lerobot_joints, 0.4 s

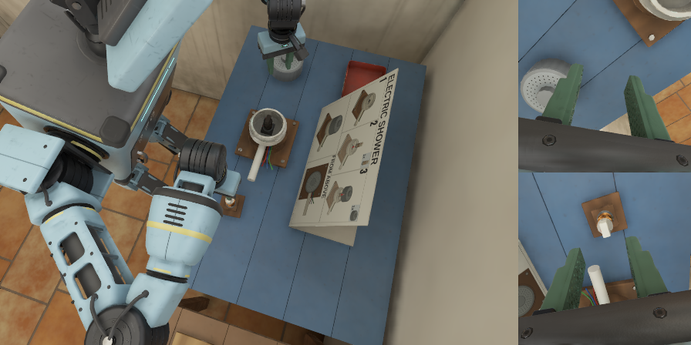R joints 120 41 -87 136 -82 92 4, 330 -141 187, 1 0 -100, -100 -1 -1, 40. L joints 112 61 -76 132 98 -100 18, 363 252 201, 0 0 -100, -81 -59 0, 41. Torso joints 435. Base. Camera 499 -315 920, -12 32 -94, 95 31 -1
{"right_j1.pos": 119.6, "right_j2.pos": 41.2, "right_j3.pos": -86.7, "right_j4.pos": 135.7, "right_j5.pos": -82.2, "right_j6.pos": 92.0, "right_j7.pos": 4.1, "right_grip.pos": 37, "left_j1.pos": 111.6, "left_j2.pos": 61.2, "left_j3.pos": -75.6, "left_j4.pos": 132.4, "left_j5.pos": 98.2, "left_j6.pos": -100.1, "left_j7.pos": 18.2, "left_grip.pos": 37, "t1.pos": 435.5, "forward.pos": 0.0, "left.pos": 0.0, "turn_left.pos": 0.0}

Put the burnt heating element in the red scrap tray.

{"right_j1.pos": 119.8, "right_j2.pos": 41.2, "right_j3.pos": -86.6, "right_j4.pos": 135.8, "right_j5.pos": -82.0, "right_j6.pos": 92.1, "right_j7.pos": 4.1, "right_grip.pos": 37, "left_j1.pos": 112.0, "left_j2.pos": 42.4, "left_j3.pos": -76.9, "left_j4.pos": 128.1, "left_j5.pos": 96.9, "left_j6.pos": -100.0, "left_j7.pos": 2.6, "left_grip.pos": 32, "t1.pos": 434.3, "forward.pos": -0.2, "left.pos": -0.1, "turn_left.pos": 0.0}
